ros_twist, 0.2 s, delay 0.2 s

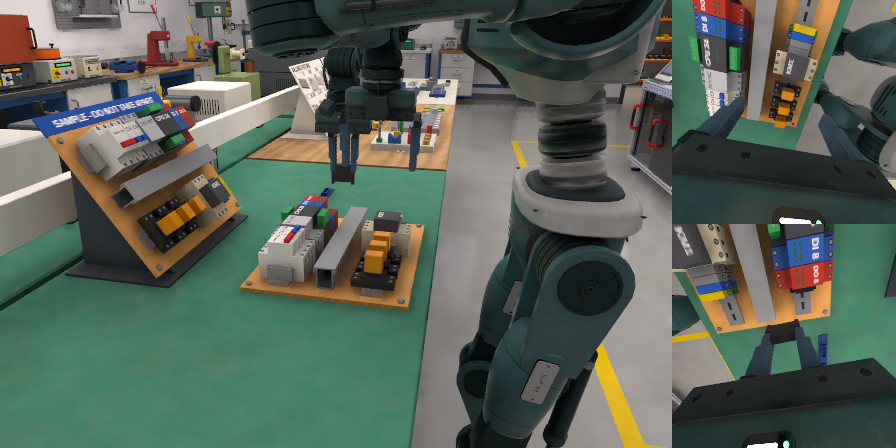R 385 -149 138, 1 -1 -100, 100 5 1, 31. L 287 25 198, 1 1 -100, -100 1 -1, 104. Base. Camera 171 865 420, 21 -91 -37, -98 -22 0

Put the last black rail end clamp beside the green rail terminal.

right_twist: {linear: {x: -0.180, y: 0.057, z: -0.132}, angular: {x: -0.01, y: -0.01, z: -0.13}}
right_gripper: {position: 0.022}
left_twist: {linear: {x: 0.034, y: 0.251, z: -0.001}, angular: {x: 0.00, y: 0.00, z: 0.00}}
left_gripper: {position: 0.110}
cmd_vel: {linear: {x: 0.000, y: 0.000}, angular: {z: 0.00}}
